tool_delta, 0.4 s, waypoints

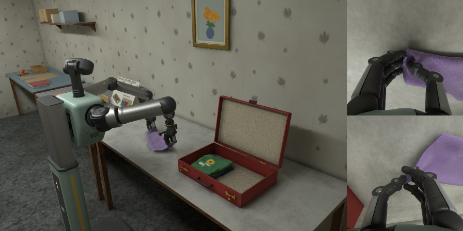R -66 876 1719, 1 99 12, -65 -8 75, 1, tips 0 -5 143, 23 2 145, 0 13 149, -23 1 145. L -225 932 2100, 0 100 1, 48 1 -88, 6, tips 0 12 142, 23 -10 145, 0 -12 146, -23 -10 145. Base. Camera 949, -2 36 93, 100 6 0

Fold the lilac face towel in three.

R500500500500500500499t500507497i500501500m500488495r500500500 L499502502501500500494t500499501i500500501m500502500r500501501 B500500500
